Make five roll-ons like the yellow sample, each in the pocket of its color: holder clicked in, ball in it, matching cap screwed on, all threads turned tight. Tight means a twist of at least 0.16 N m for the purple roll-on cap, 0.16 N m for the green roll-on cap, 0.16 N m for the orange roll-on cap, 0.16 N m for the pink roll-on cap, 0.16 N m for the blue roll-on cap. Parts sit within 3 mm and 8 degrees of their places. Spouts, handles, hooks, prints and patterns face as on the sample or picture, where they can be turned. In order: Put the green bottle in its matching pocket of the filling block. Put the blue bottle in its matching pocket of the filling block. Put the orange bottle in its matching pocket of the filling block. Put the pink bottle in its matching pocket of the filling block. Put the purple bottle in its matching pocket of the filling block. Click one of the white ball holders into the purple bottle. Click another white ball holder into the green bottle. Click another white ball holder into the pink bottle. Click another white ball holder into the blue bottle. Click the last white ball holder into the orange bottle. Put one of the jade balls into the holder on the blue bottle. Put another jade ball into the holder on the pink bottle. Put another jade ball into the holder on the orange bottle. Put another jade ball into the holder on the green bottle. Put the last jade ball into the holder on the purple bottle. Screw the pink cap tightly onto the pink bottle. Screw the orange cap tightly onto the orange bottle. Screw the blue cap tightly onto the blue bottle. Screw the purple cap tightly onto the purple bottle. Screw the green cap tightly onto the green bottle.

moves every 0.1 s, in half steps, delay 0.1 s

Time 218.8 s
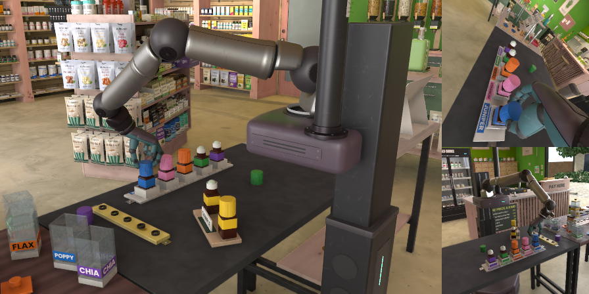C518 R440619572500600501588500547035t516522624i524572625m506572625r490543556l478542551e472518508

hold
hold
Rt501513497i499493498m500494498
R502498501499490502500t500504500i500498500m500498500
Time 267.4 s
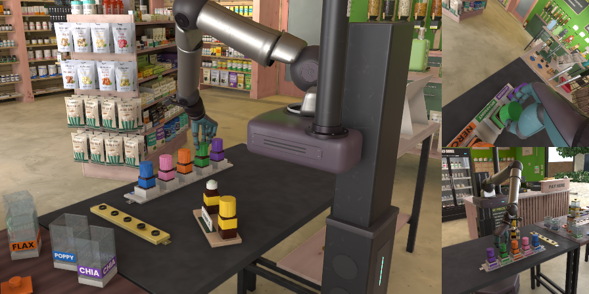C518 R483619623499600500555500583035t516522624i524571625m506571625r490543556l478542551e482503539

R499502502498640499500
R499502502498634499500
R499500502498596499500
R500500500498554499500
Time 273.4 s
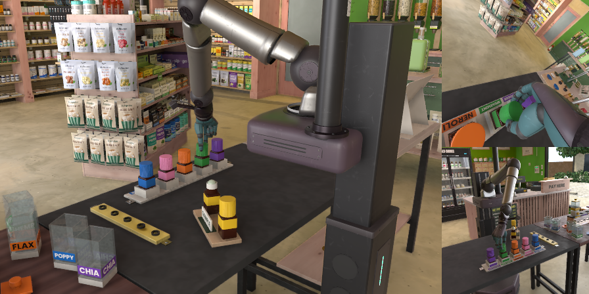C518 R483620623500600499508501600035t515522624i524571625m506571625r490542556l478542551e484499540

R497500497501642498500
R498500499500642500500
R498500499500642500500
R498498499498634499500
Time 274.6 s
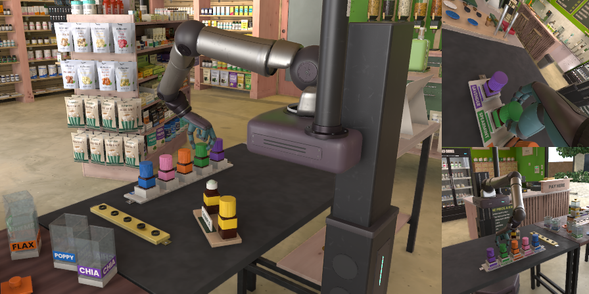C518 R482620622500600500600500497035t515521624i524571625m506571625r490542556l478542551e482520551

R502498501
R502496501
hold
R502496501
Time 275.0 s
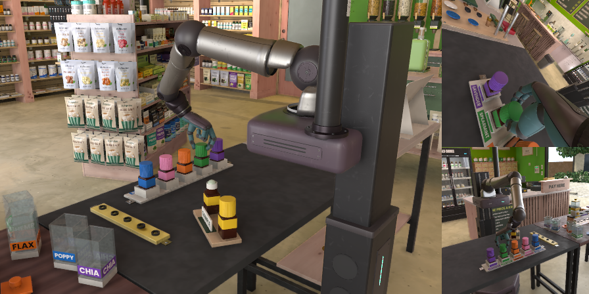C518 R482620622500600500600500497035t515521624i524571625m506571625r490542556l478542551e482520551

hold
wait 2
Rt501509499i499496500m500496499
R503498500500490500500t501500500i500499500m500499500
R503498500500454500500t500498500i500502500m500502500
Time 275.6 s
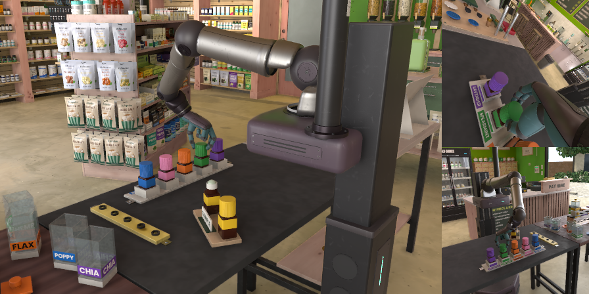C518 R482620623500600500600500497035t515521624i524571625m506571625r490542556l478542551e482520551

R503498500500414500500t500496500i500504500m500504500
R501496498500384500500t499495500i500507500m500508500r500499502l500499501
R501498498500370500500t499495500r500497503l500500503
R501498498500364500500t500497500r500499506l500499504
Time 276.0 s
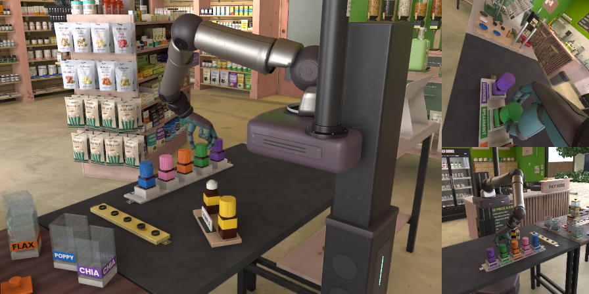C518 R482620623500600500597500525041t515518624i524574625m506574625r490542556l478542551e480514544

R501498498500362500500t500499500m500501500r500499504
R501498496500362500500r500500503l501498504
R501498496501360498500r500500502
R501500496502360501500r500500502l501499503
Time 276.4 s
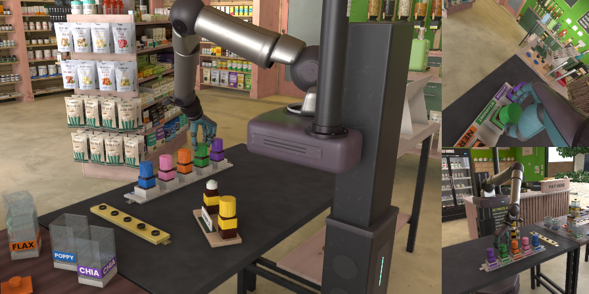C518 R482619623500600500546500589050t515514624i524579625m506580626r490540562l478540556e481503538

R501500496502362501500r500500502e562452582
R501500496500362503500r500500502l500500502e577460602
R499498494499362502500r500500502
R501498496499362502500e589486612
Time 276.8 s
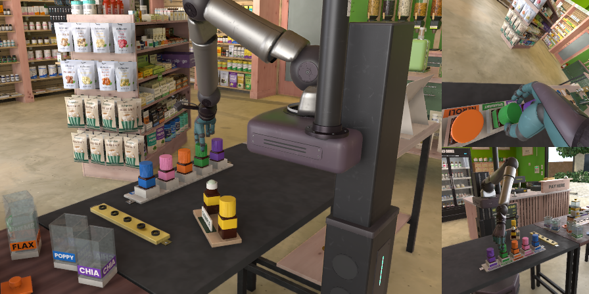C518 R482620623501600501472500596050t515514624i524579625m506580626r490540564l479539559e490495548

R501498496499362502500
R504498495499362502500e558526587
R507500495499362502500
R508500496497362500500
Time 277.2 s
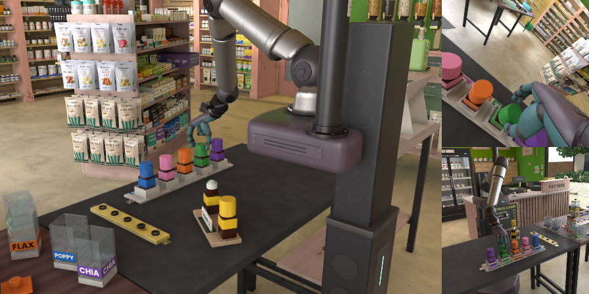C518 R481619623501600501413500549050t515514624i524579625m506580626r490540566l479539560e502494564

R510500498497368500500t500501500
R511500499497404497500
R511500499498446499500
hold
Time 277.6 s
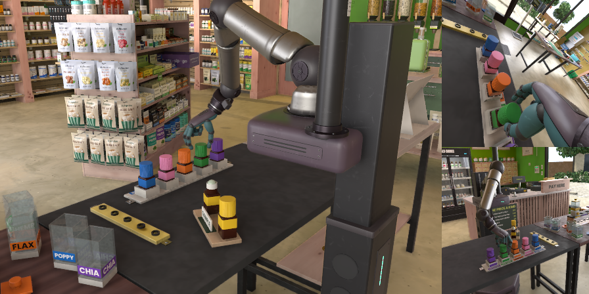C518 R481619623500600501402500481050t515514624i524579625m506580626r490540566l479539560e505502573

hold
hold
hold
Rt500512500i500488500m501488500
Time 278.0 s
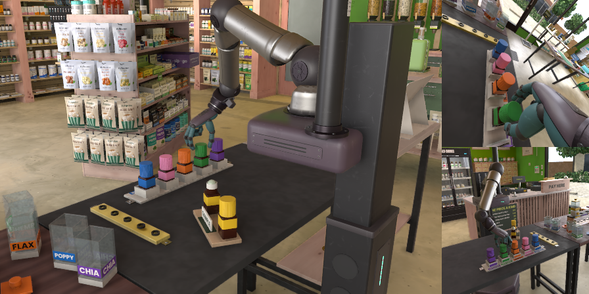C518 R482619623500600500404500471050t515515624i524579625m506580626r490540566l479539560e505504574

R500500500500504500500
R501500498500510500500t500511500i500489500m500488500
R501500498500522500500t501509498i499497499m500498498l500500499
R501502498500554500500t503524493i498491497m499493496r500500498l500500497
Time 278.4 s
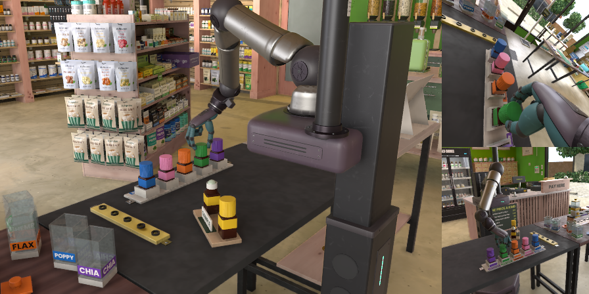C518 R482619623500600500403500474036t515520625i525571626m507570626r490540566l479539560e505504573

R500502500499586502500t504537486i497485495m499486493r500500497l501500497
R498500499499610502500i498483495
R501500498500622500500t504537486i498479494m500482493r500500497l501501498
R503500497500626500500r500500497l501500498e471458440
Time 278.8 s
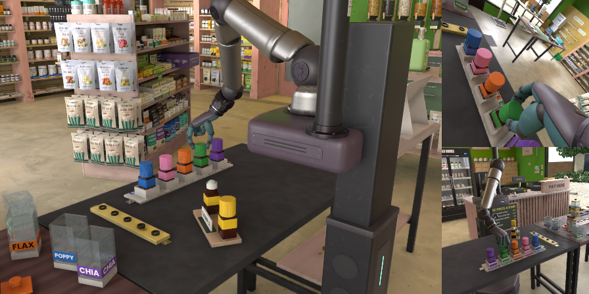C518 R482620623500600500402500520034t515523624i524572625m506572625r490540563l479539557e505499570

R503500497500628500500l500500498
R503500497500628500500r500500497l500500498
R504500498500630500500e417508399
R505502497500630500500t506537486r500501497l500501498
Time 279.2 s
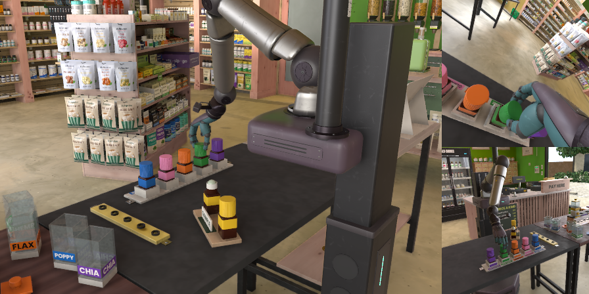C518 R482620623500600500438500579033t514523624i525571625m507571625r491540560l479540554e500493560

R503502497502630501500
R503500497503628500500
R500500497503628500500r499501499l500501499
R500500497503628500500e447564441
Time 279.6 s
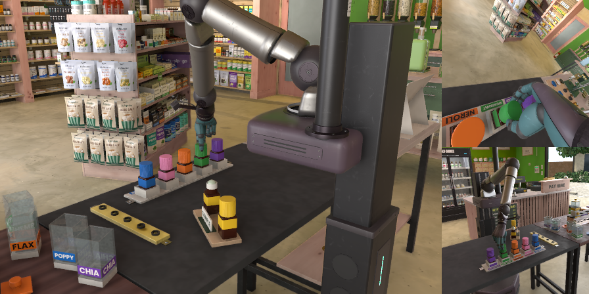C518 R483620623500600499496501600034t514523624i525571625m507571625r491541557l479541552e487497544

R500500497502626501500
R500500497500612500500t506537486r500501499l500501499
R500500497500594500500
R500500500501582498500
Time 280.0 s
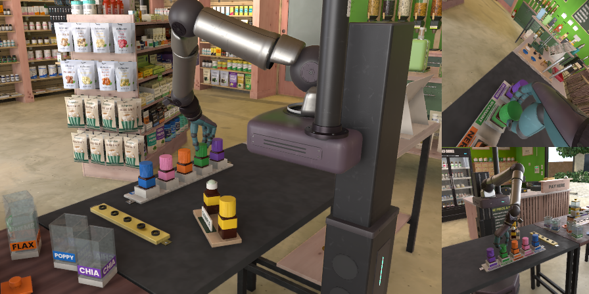C518 R482620623499600500565500576033t513523624i525571625m507571625r490542556l478542551e480506537

R500500500501576498500t509538485r500501499
R502500501500574500500
R502500501500570500500t512537485
R503498500497558500500
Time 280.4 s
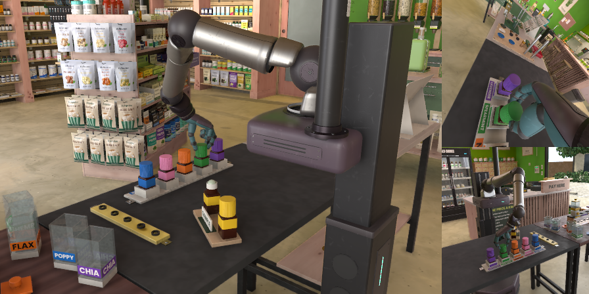C518 R482620623500600501588500547033t508523624i526570625m508573625r490542556l478542551e479513540

R503498500500492500500t519537486i495483495m497480493
hold
Rt520537486
hold
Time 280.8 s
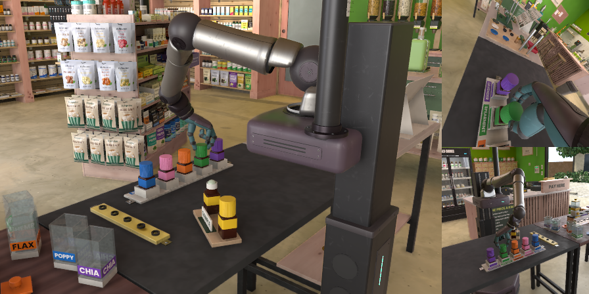C518 R482620623500600501593500537033t509523624i525569625m506572625r490543556l478542551e479515542

hold
R504498498500486500500t512529491i497486496m500486496
R507498498499474502500t504510498i499495499m500495499
R507496498499462502500t499499500i500501500m500501500
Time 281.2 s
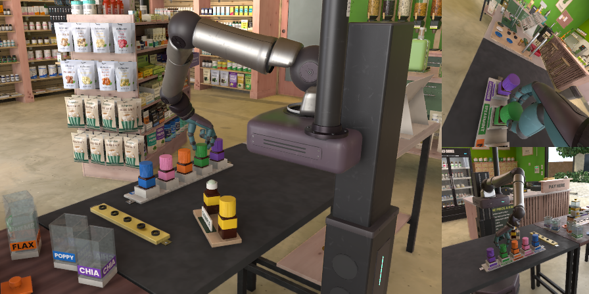C518 R482620623500600501589500545033t514522624i525570625m505571625r490543556l478542551e479514541

R507492498500458500500t498497500i500503500m500503500
R505472497500464500500t498496500i500505500m500505500
R506448492500472500500t500485499i500516500m501516500r500500503l501498503
R514428480500470500500t501487499i499512500m501513500r500499503l501497504
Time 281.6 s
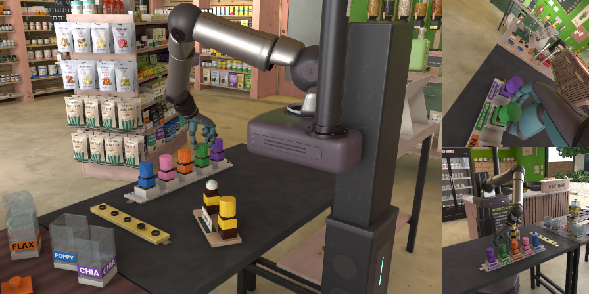C518 R483619622500600500579500561040t513519624i525573625m505575625r490543556l478542551e479509538

R525420466500462500500t502492500m501506500r500498507l500499504
R534418453500454500500t502500501i499501500m501499500r500499504l500499502
R539422446500452500500t501502501l500500502
R537436448500450500500r500500502
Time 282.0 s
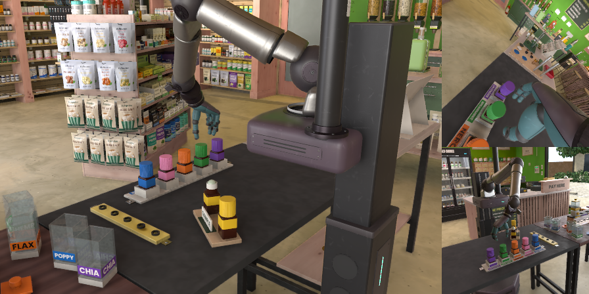C518 R486607618500600500566500575063t514507624i524585625m506585626r490541562l478540555e483496531

R531452456500452500500l500500502
R523472469500466500500r500500502
Rr500500502l500500502
Rr500500502
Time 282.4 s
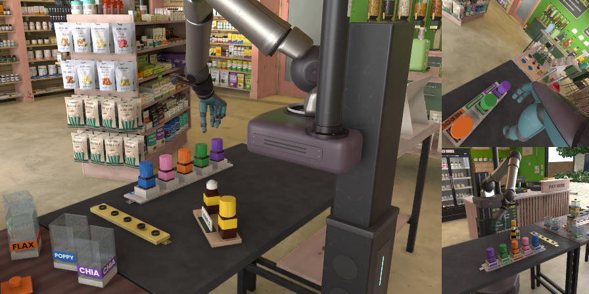C518 R491598610500600500543500590061t515509625i524585626m506584626r490541564l478540557e489483523

hold
Rl501500501
hold
hold
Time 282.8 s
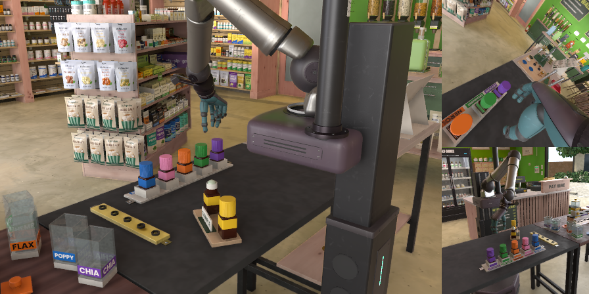C518 R491598610500600500541500591061t515509625i524585626m506584626r490541565l479540559e490482523

Rl500499501
hold
hold
hold
